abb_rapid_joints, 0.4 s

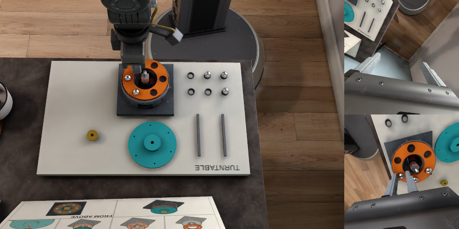R joints 98 52 -119 134 -70 -12 -90, 369 -326 845, 0 0 -100, 98 -19 0, 22. L joints 138 -4 -145 86 -32 52 -167, 566 79 1103, 0 0 -100, -17 98 0, 110. Torso joints 707. Camera 782 -359 1564, -35 11 -93, 21 98 3
T_ROB_R: MoveAbsJ [98.3,51.5,-119.1,133.6,-69.7,-11.7,-90.4], vmax, fine, tool0;
T_ROB_R: g_MoveTo 22.3;
T_ROB_L: MoveAbsJ [138.4,-4.0,-145.5,86.0,-32.3,51.7,-167.0], vmax, fine, tool0;
T_ROB_L: g_MoveTo 110.0;
Set_torso [706.8];

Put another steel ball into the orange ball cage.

T_ROB_R: MoveAbsJ [98.6,51.6,-119.0,133.8,-69.9,-11.4,-90.1], vmax, fine, tool0;
T_ROB_R: g_MoveTo 29.3;
